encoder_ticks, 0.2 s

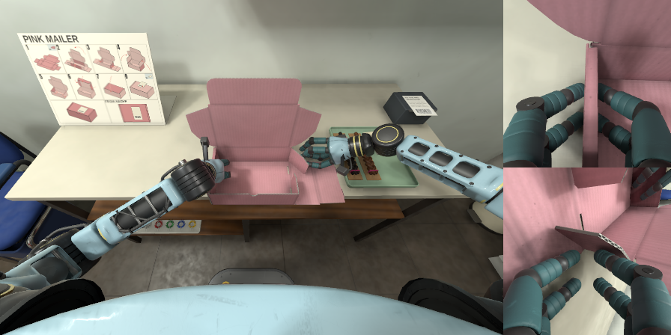R joints 53 67 -73 98 129 -44 -76, 489 -175 800, 21 80 -56, 13 55 83, 14, tips 19 -15 131, 19 15 131, -19 15 131, -19 -15 131. L joints 22 35 -51 130 6 -91 151, 451 115 788, 65 -1 -76, 2 -100 2, 3, tips 19 11 129, 19 -8 128, -19 -9 128, -19 11 126. Torso joints 593. Base. Head 0 56. Camera 120 -1 1281, 56 0 -83, 0 -100 0
2649,2813,1222,3167,3519,1544,1187,14,19,-15,131,19,15,131,-19,15,131,-19,-15,131,2297,2450,1468,3532,2116,1010,3762,3,19,11,129,19,-8,128,-19,-9,128,-19,11,126,593,0,0,2048,2047,2687

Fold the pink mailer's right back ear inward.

2647,2814,1202,3257,3460,1570,1241,14,19,-15,131,19,15,131,-19,15,131,-19,-15,131,2288,2451,1461,3521,2101,1031,3773,0,19,-9,118,19,21,109,-19,19,109,-19,-7,116,593,0,0,2048,2047,2687
